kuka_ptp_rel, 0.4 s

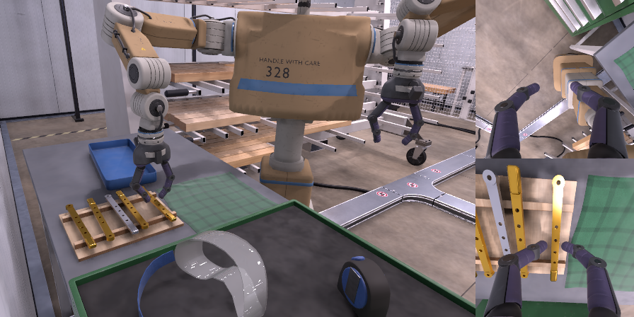R joints 101 45 -125 97 -61 4 7, 387 -361 47, 0 0 -100, -69 73 0, 22, tips 0 -20 145, 0 19 146. L joints 129 31 -114 125 -69 25 -88, 318 220 224, 0 0 -100, 0 -100 0, 50, tips 0 34 146, 0 -33 147. Torso joints 570. Base. Camera 1111 -99 459, -92 -7 -37, -9 99 5

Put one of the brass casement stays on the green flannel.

R: PTP_REL {A1 -1.89, A2 -0.53, A3 -0.16, A4 -1.37, A5 1.37, A6 -0.74, A7 -0.61}
R: GRIP(24.6)
R: SET_thumb({thumb_x 0.0, thumb_y -1.1, thumb_z 0.9})
R: SET_index({index_x 0.0, index_y 2.3, index_z 0.9})
L: GRIP(50.0)
